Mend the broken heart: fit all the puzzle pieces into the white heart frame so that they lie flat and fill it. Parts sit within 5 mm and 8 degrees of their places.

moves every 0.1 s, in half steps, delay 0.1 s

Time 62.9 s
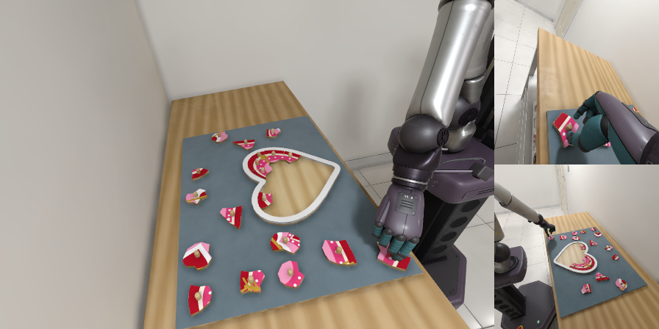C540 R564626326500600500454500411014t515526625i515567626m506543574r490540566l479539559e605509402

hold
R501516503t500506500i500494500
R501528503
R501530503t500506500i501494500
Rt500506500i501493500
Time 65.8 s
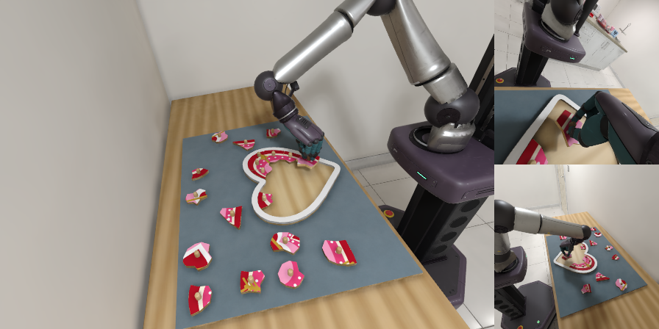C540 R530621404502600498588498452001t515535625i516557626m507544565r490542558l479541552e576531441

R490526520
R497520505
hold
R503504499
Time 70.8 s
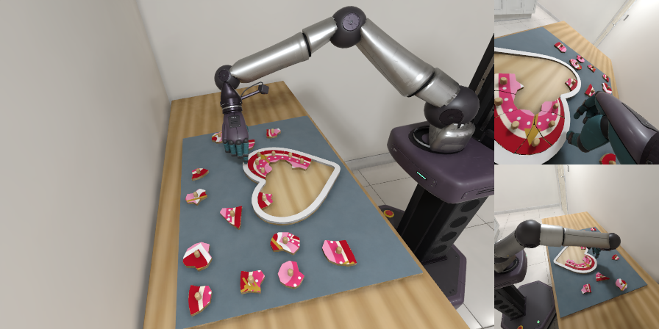C540 R481621407502600500502500400014t515526625i515568626m507543574r490540566l478539559e561546440

R387500499502588504500
R386498501502586504500
R388500500501586503500
R396500500501580503500
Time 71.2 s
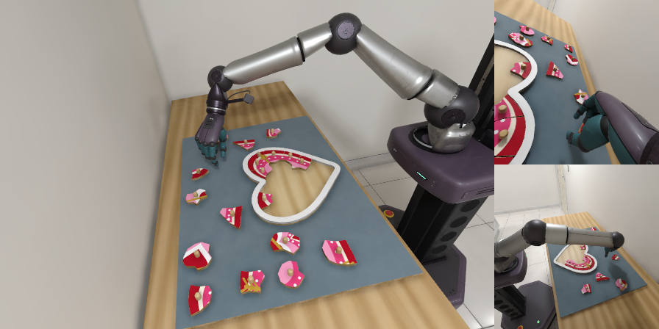C540 R461621407502600500451501413014t515526625i515568626m507543574r490540566l478539559e557548436

R408504499501570503500
R432512499502552504500
R455524500502536504500
R477526502
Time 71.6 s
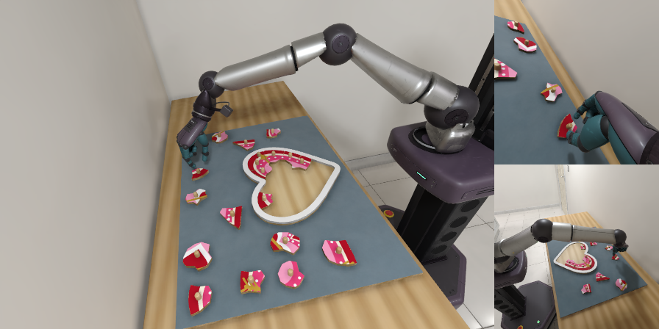C540 R445623407501600499421500438014t515526625i515568626m507543574r490540566l478539559e551552427

R492520502
R501512503500502500500
hold
R503500499
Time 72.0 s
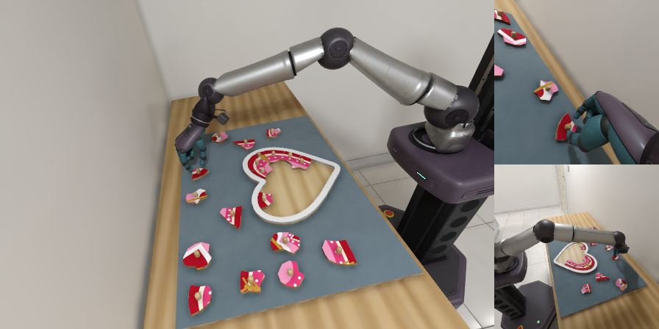C540 R443626407500600500418500443014t515526625i515568626m507543574r490540566l478539559e550554426

hold
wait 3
R502514501t500506500i500493500
R503526499
R503528499i501493500
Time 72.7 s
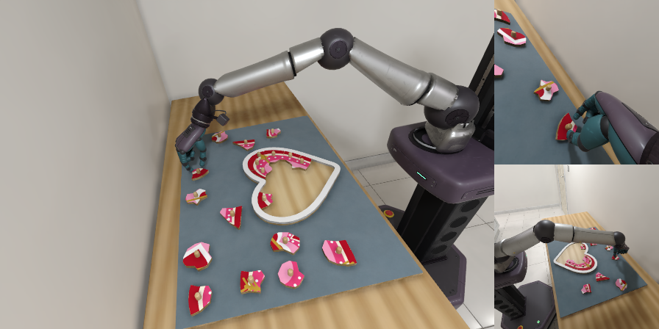C540 R443628407500600500418500443010t515529625i515565626m507543574r490540566l478539559e550554426

R503516499t500505500i501493500
Rt500505500i501493500
Rt500505500i501493500
Rt500503499i501495498
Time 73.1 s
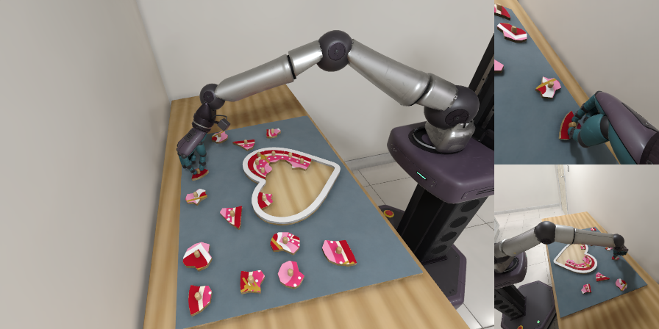C540 R443631407500600500418500443002t515534625i516558627m507544574r490540566l478539559e549556426

R502498501t500507497i501490496m500500497r500500498l501500498
R502488501r500500497
R506474499500502500500t501510497i502490497m500500497r500500497l501500497
R516452489500508500500t501510498m500500497r500500497
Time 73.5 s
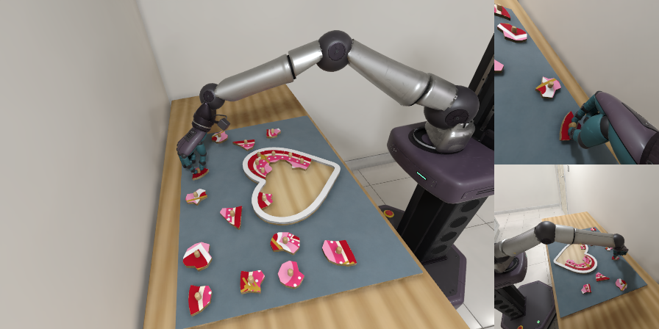C540 R443630407500600500418500443002t515533624i516556626m507544572r490540564l479539558e549556426

R535440475500516500500i501491497m500500497r500500497l500500498
R564446448502532501500i501490497m500500497r500500497l500500498
R594468427502546501500
R615488412502558501500t502509497m500500497r500501498l501501498
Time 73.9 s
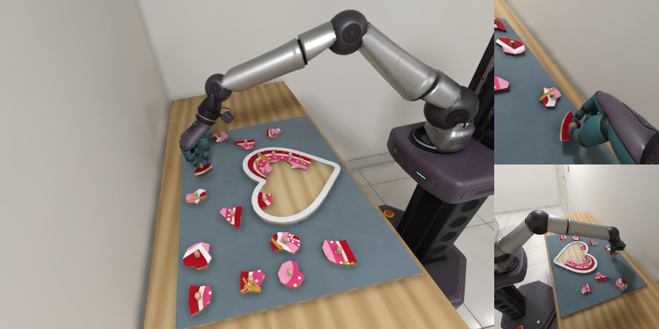C540 R450621402500600500411500454001t515534625i516557626m507544568r490540560l479539555e555544423

R624496408500562500500
R624498408500564500500e598418354
R621498411500562500500m500501498r500501498l500501499e597442355
R617498413500560500500e597460362
